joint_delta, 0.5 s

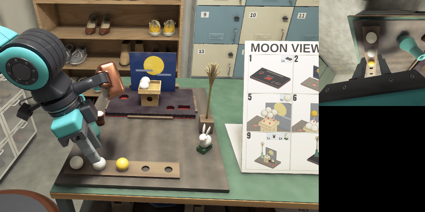R joints -20 -23 124 4 61 -13, 453 157 70, 26 16 -95, -52 85 0, 34. Camera 729 -166 433, -31 79 -53, 93 36 0

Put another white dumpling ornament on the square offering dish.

R498501500499499502500
